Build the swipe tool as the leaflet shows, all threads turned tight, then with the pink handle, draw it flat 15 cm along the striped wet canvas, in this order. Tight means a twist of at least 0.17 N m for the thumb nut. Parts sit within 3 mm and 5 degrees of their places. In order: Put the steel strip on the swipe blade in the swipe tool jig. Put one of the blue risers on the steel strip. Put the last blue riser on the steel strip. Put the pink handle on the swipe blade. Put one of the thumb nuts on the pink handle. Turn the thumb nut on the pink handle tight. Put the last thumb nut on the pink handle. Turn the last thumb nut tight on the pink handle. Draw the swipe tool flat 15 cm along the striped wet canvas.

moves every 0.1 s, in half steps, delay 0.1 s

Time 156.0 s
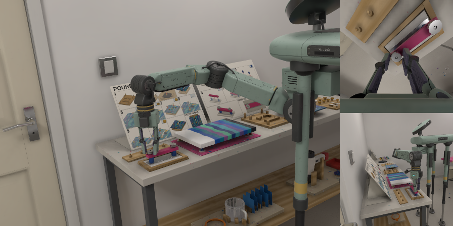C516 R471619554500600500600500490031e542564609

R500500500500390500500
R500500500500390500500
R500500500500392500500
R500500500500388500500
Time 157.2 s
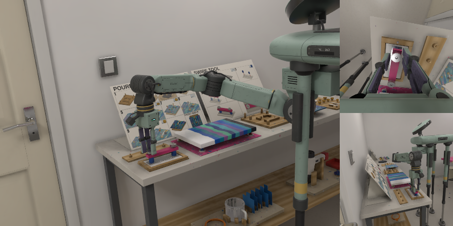C516 R471619554500600500430500571031e539574611

R500500500500388500500
R500500500500388500500
R500502500500390500500
R500502500500390500500
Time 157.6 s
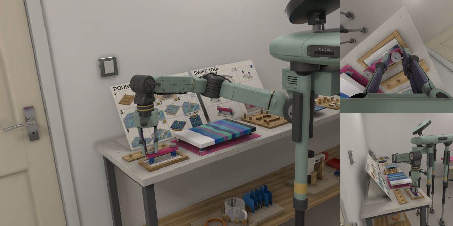C516 R471619554500600500400500497031e539576611

R500500500500390500500
R500498500500390500500
R500500500500390500500
R500502500500388500500e503492501
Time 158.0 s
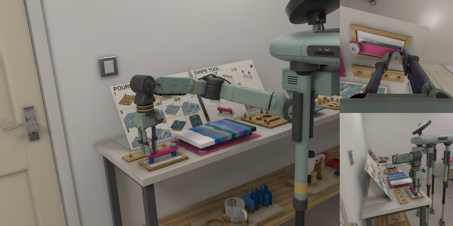C516 R471619554500600500434500425031e538578611

R500500500500388500500
R500498500501388502500
R499500498500392500500
R500502500500398500500
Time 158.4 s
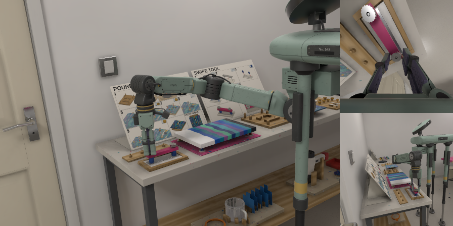C516 R471619554500600500511500401031e538578611

R500500500500436500500
hold
hold
R500500500500500500469
